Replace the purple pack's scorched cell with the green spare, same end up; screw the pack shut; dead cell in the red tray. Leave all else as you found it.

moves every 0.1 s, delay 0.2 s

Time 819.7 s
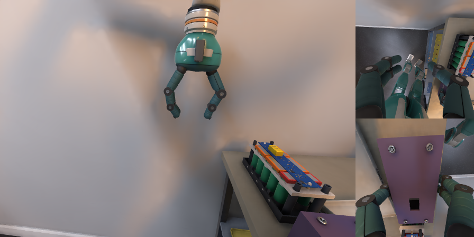C520 R550551256500600500400500508074t500452646i512543646m488543647e607456222 L507521317496600502600504492055t500536646i512465646m488465646e437446321 E533520

R499456501
R501455507e497472489
R503458516e494476494
R504469529e492486504
R506479540500499500500e491495513
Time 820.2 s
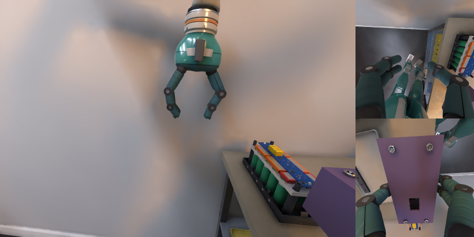C520 R550531257500600501400500508074t500452646i512543646m488543647e607444216 L507521317496600502600504492055t500536646i512465646m488465646e437446321 E533520

R508490545e489502521
R508495547e488506524
R508496548e486507524
R508500547e484509525
R508502547e483511526
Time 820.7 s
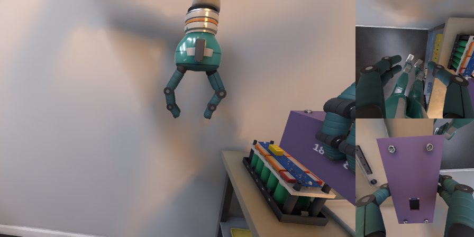C520 R554520281500600500400500507074t500452646i512543646m488543647e600442227 L507520317496600502600504492055t500536646i512465646m488465646e437445321 E533520

R508505545500500500500e483513526
R506510537e485515522
R505514527501500500500e488514516
R503517515e493512510
R501518505e498510505
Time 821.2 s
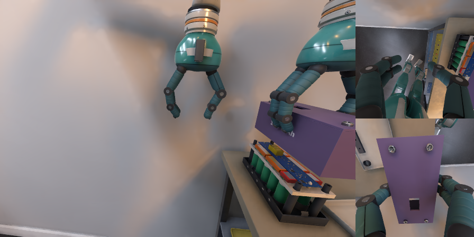C520 R557523302500600499400500507074t500452646i512543646m488543647e593448238 L507521317496600502600504492055t500536646i512465646m488465646e437446321 E533520

R500511501
hold
hold
hold
R501506500
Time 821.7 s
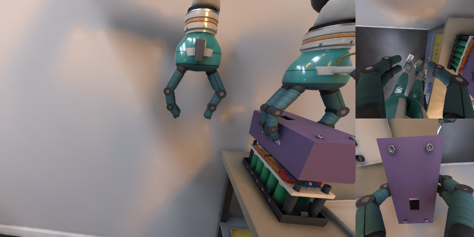C520 R558529306500600500400500507074t500452646i512543646m488543647e591453241 L507521317496600502600504492055t500536646i512465646m488465646e437446321 E533520

R501513500
R500520499
R499523500
R500525500
R500525500
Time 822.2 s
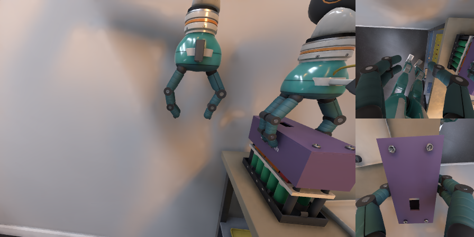C520 R558534306500600500400500507074t500452646i512543646m488543647e591456241 L507521317496600502600504492055t500536646i512465646m488465646e437446321 E533520

R500521500e498509503
R500515500
R500508500
R500503500500500499500
hold
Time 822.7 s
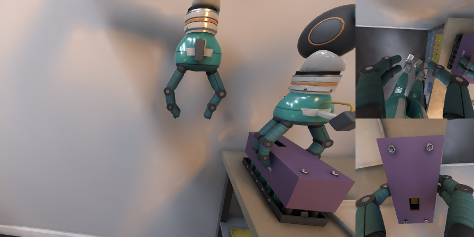C520 R558546306500600500400500507074t500452646i512543646m488543647e590462243 L507521317496600502600504492055t500536646i512465646m488465646e437446321 E533520

R500499500
hold
R501501500
R501502500
R500503500
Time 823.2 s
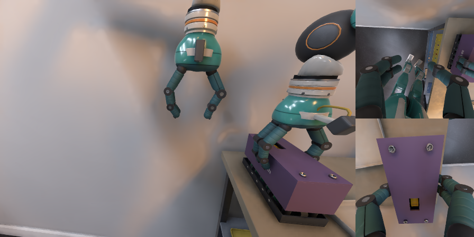C520 R558547306501600500400501507074t500452646i512543646m488543647e590462243 L507521317496600502600504492055t500536646i512465646m488465646e437446321 E533520

R500503500
R500502500
R500502500
R500502500
R500502500
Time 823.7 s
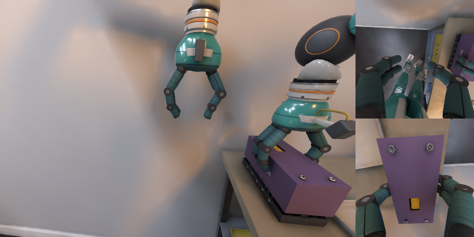C520 R558549306501600500400501507074t500452646i512543646m488543647e590464243 L507521317496600502600504492055t500536646i512465646m488465646e437446321 E533520

hold
hold
hold
hold
R500497500
R500494500
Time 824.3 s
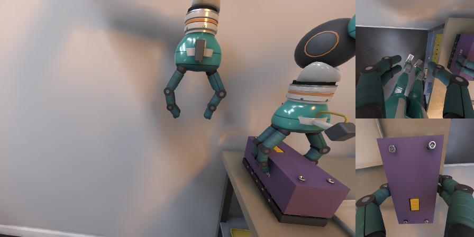C520 R558549306500600500400500507074t500452646i512543646m488543647e590464243 L507521317496600502600504492055t500536646i512465646m488465646e437446321 E533520

R500494500
R500496500
R500497500
hold
hold
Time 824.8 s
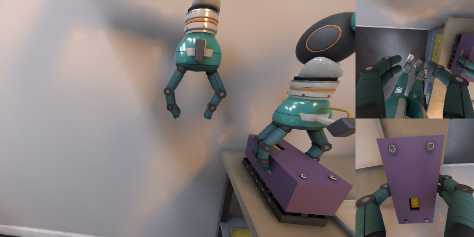C520 R558548306501600500400501507074t500452646i512543646m488543647e590463243 L507521317496600502600504492055t500536646i512465646m488465646e437446321 E533520

hold
R500501500
R500502500500499501500
R500502500
R500502500500500500500
R499503500
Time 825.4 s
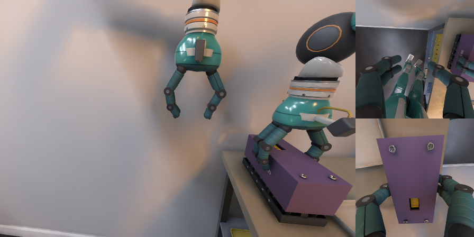C520 R558548306500600500400500506074t500452646i512543646m488543647e590463243 L507521317496600502600504492055t500536646i512465646m488465646e437446321 E533520

R499503500
R500502500
R500502500
hold
R500500500
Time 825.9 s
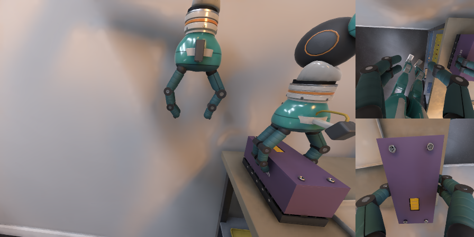C520 R558549306500600500400500506074t500452646i512543646m488543647e590464243 L507521317496600502600504492055t500536646i512465646m488465646e437446321 E533520

hold
hold
R500501500
R499502500
R499503500
R500502500
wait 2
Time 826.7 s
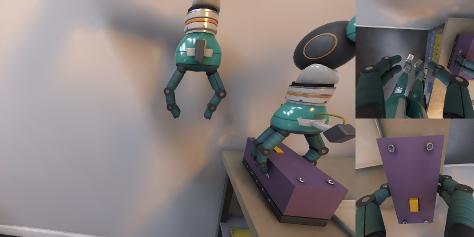C520 R558550306500600500400500506074t500452646i512543646m488543647e590465243 L507521317496600502600504492055t500536646i512465646m488465646e437446321 E533520

R500501500t500518499i500484499m500485499 Lt500504500i500496500m500496500
Rt500506500i500495500m500495500 Lt500506500i500494500m500494500
Rt500499500i500501500m500501500 Lm500495500
Rt500498500i500502500m500502500
R500500499t500497500i500503500m500503500
Rt500496500i500504500m500504500
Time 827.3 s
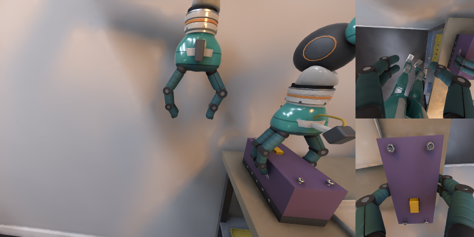C520 R558551306500600500400500506077t500450645i512545646m488545647e590465243 L507521317496600502600504492065t500542646i512460646m488460646e437446321 E533520

Rt500493500i500509500m500509500
Rt500496500
Ri500505500
Rm500502500
hold
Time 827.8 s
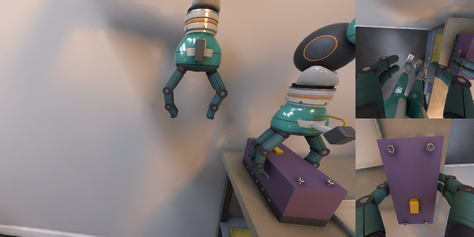C520 R558551306500600500400500506092t500444646i512553647m488553647e590465243 L507521317496600502600504492066t500542646i512459646m488459646e437446321 E533520

hold
R500498500
R500488500
R500475500e501483497
R500460500e501474495
R500448500e501471493
R499441500e501469492
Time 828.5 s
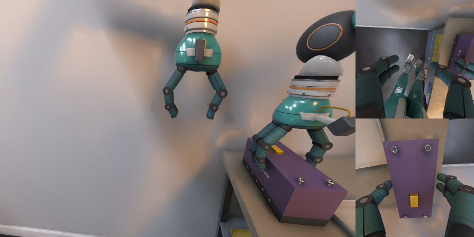C520 R558546306500600500400500506093t500444646i512554647m488554647e590462243 L507521317496600502600504492066t500542646i512459646m488459646e437446321 E533520

R500438500e498468492
R500437500e496470492
R500434500e494470492
R500440499e493474493
R500444500e491476495
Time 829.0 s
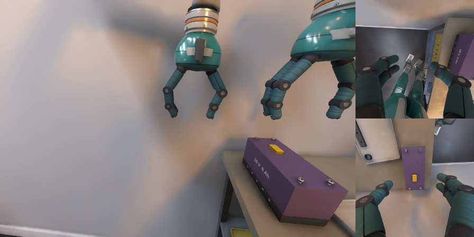C520 R558514306500600501400500506093t500444646i512554647m488554647e590445238 L507520317496600502600504492066t500542646i512459646m488459646e437446321 E533520

R500455500e491481497
R499468500e492487498
R500483500500500500500
hold
hold
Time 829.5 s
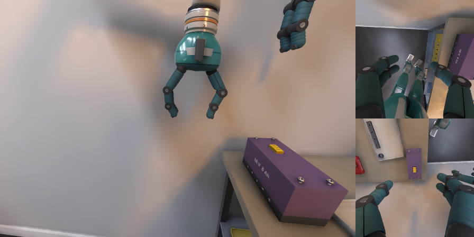C520 R558487306500600500400500507093t500444646i512554647m488554647e586433236 L507521317496600502600504492066t500542646i512459646m488459646e437446321 E533520

hold
hold
hold
B500499497
B499498490
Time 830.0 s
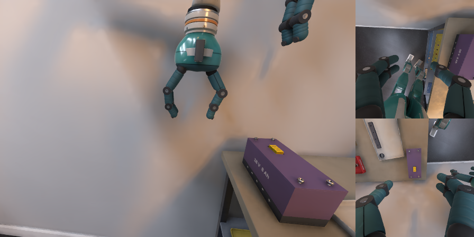C520 R558486306500600500400500507093t500444646i512554647m488554647e586433236 L507521317496600502600504492066t500542646i512459646m488459646e437446321 E533520

R500500500 B497496479
B496494467
B494492457
B493490448
B492489440
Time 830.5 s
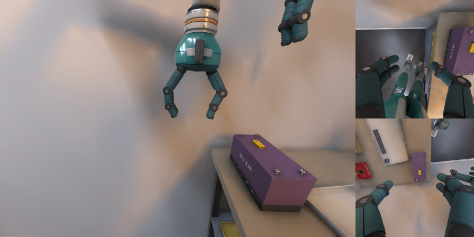C520 R558486306500600500400500507093t500444646i512554647m488554647e585433238 L507521317496600502600504492066t500542646i512459646m488459646e435446320 E533520

B492488433
B491487428
R500500500 B490486424
B489486421
B489486421
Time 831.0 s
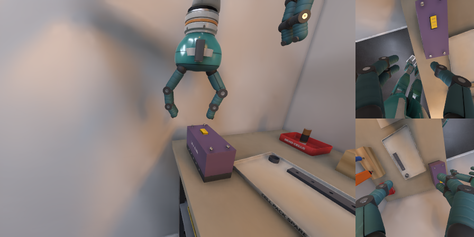C520 R558486306500600500400500507093t500444646i512554647m488554647e584433239 L507521317496600502600504492066t500542646i512459646m488459646e434446320 E533520

B490486423
B490486426
B491487431
B492489437
B493490445
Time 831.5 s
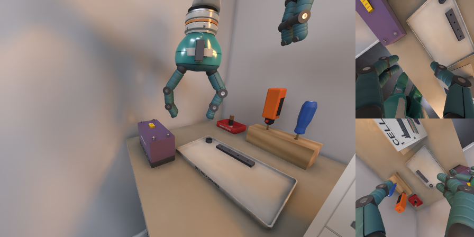C520 R558486306500600500400500507093t500444646i512554647m488554647e585433236 L507521317496600502600504492066t500542646i512459646m488459646e437446321 E533520

B494492454
B495493463
B497495473
B498497485
hold
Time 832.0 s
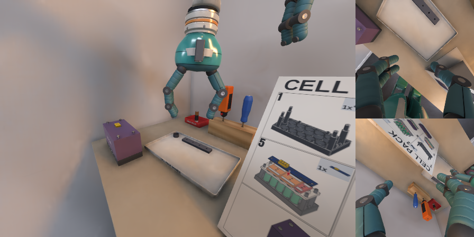C520 R558486306500600500400500507093t500444646i512554647m488554647e585433237 L507521317496600502600504492066t500542646i512459646m488459646e436446321 E533520

hold
hold
hold
hold
Rt500506500i500495500m500496500 L504499508498494500500
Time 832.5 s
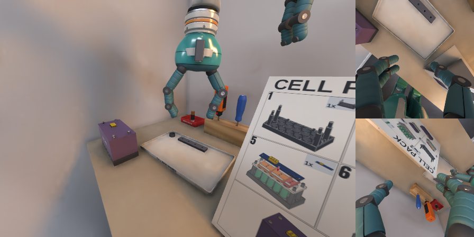C520 R558486306500600500400500507093t500444646i512554647m488554647e586433236 L507521317496600502600504492066t500542646i512459646m488459646e437446321 E533520

L509498518497487500500
Ri500495500m500496500 L512498525495479499500
Ri500497500m500496500 L514498528493473498500
Rt500501500 L514498528492470497500
Rt500499500m500500499 L513498527492468497500
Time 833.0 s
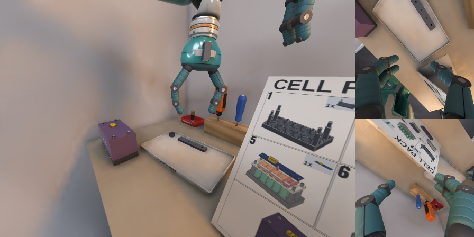C520 R558486306500600500400500507082t500450646i512549647m488550647e585433236 L511520327498600493598503521066t500542646i512459646m488459646e440448322 E533520

Rt500504500i500495500m500496500 L512498525493467496500
Rt500501500i500499500m500499500 L511498523494467495500
Rt500506500i500495500m500494500 L511498523494467493500e496502501
Rt500499500i500502500m500501500 L510498523495467493500
Rt500499500m500501500 L510498522496468492500
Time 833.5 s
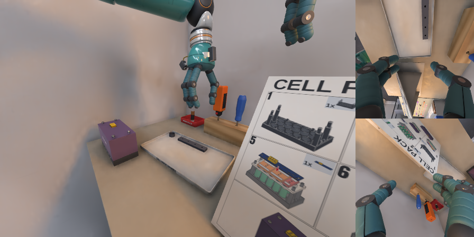C520 R558486306500600500400500507077t500452646i512546647m488546647e586433236 L518519340515597482568503573066t500542646i512459646m488459646e442452322 E533520

L510498520497468492500
L510499520498467492500
L510499521499467491500
L510499521500467491500
L510499522501467491500
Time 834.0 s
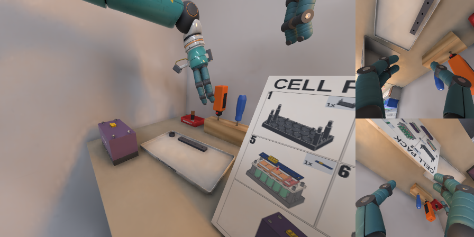C520 R558485306500600500400500507079t500451646i512547647m488547647e586433236 L523518351535593491519502598066t500542646i512459646m488459646e438452323 E533520

L512498523502467491500
L513498524503467492500
L514498525504469492500
L515498527505471493500e520486496
L513497525504476495500e523489496
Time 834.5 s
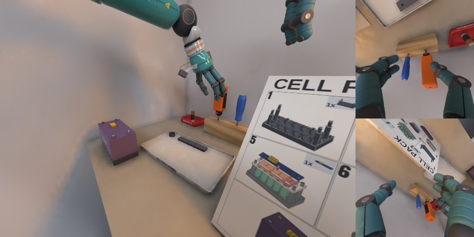C520 R558486306500600500400500507079t500451646i512547647m488547647e586433236 L530516366547585523455501589066t500542646i512459646m488459646e438448322 E533520

L511497519504482496500
L505499511502490498500
hold
L500499501
hold
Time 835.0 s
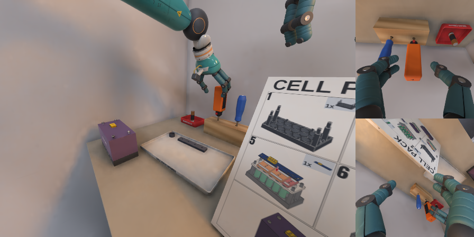C520 R558486306500600500400500507079t500451646i512547647m488547647e585433236 L535516374544581539433500574066t500542646i512459646m488459646e446446321 E533520

L501501500
L507508504
L513516509500501499500
L516522511499501498500
L516523511
L514521510
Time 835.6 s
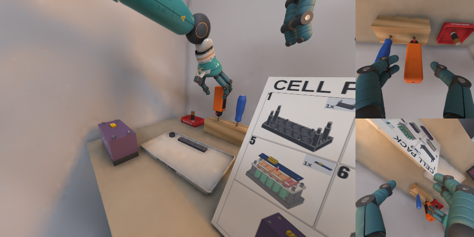C520 R558486306500600500400500507079t500451646i512547647m488547647e585433236 L538520377545581539433501575066t500542646i512459646m488459646e451451322 E533520

L511518509
L506511505
hold
hold
hold
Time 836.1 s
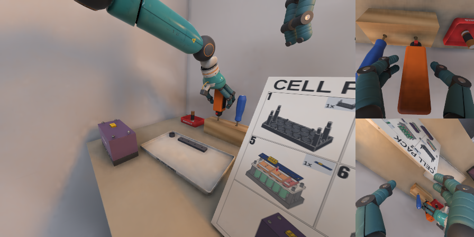C520 R558486306500600500400500507079t500451646i512547647m488547647e585433236 L544529381545580539433502575066t500542646i512459646m488459646e457459322 E533520

hold
hold
L500500500500501500500
Le494511503
Le492519504
L500501500e492521504
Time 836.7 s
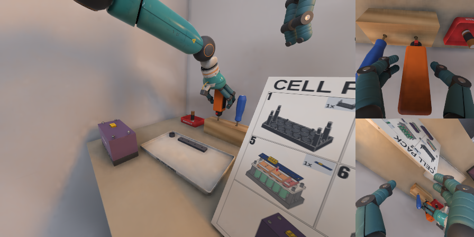C520 R558486306500600500400500507079t500451646i512547647m488547647e585433236 L544529381546580538434502575066t500542646i512459646m488459646e457459322 E533520

Le493520503
Le494522502
Le495521501
L501500500500500499500e497521500
Le498522500
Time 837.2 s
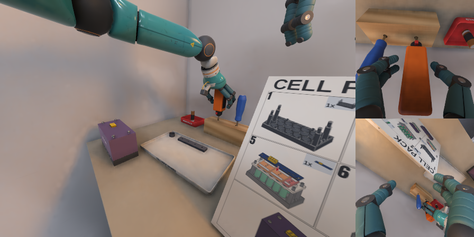C520 R558486306500600500400500507079t500451646i512547647m488547647e585433236 L544529381545580538434501575066t500542646i512459646m488459646e453469324 E533520

Le499522499
Le500523498
Le501522497
Le503522496
L500500500e504522495
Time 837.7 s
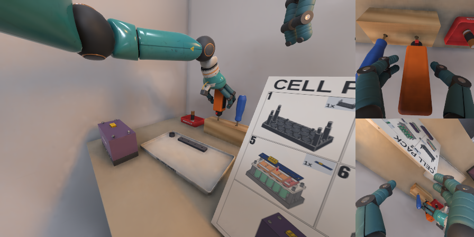C520 R558486306500600500400500507079t500451646i512547647m488547647e585433236 L544529381546580538434502575066t500542646i512459646m488459646e453484323 E533520

Le506522495
L501500500e507522494
Le508521493
Le508518492
hold
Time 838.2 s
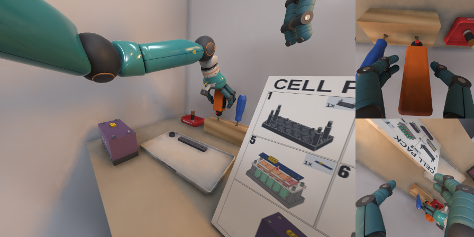C520 R558486306500600500400500507079t500451646i512547647m488547647e586433236 L544529381546580538434502575066t500542646i512459646m488459646e455493321 E533520

hold
hold
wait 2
Lt500495500i500505500m500505500
hold
Lt500495500i500505500m500505500
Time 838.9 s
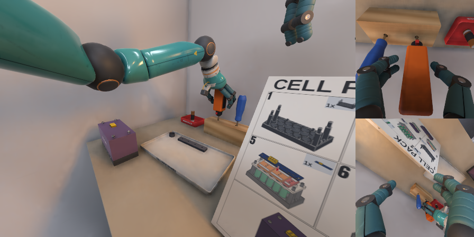C520 R558486306500600500400500507079t500451646i512547647m488547647e585433236 L544529381546580539434501575066t500542646i512459646m488459646e457498319 E533520

Lt500495500i500505500m500505500
Lt500495500i500505500m500505500
Lt500495500i500505500m500505500
Lt500495500i500505500m500505500
Lt500495500i500505500m500505500
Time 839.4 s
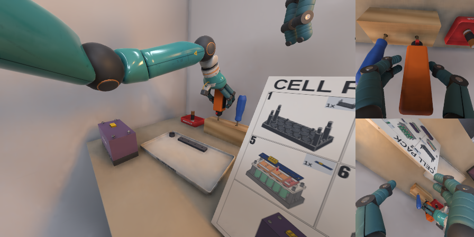C520 R558486306500600500400500507079t500451646i512547647m488547647e585433236 L544529381546580539434501575051t500534646i512467646m488467646e457498319 E533520

Lt500494500i500505500m500505500
Lt500494500i500505500m500505500
Lt500500499i500505500m500505500
Lt500497499i500501500m500502500
Lt500484495i500510497m500510497
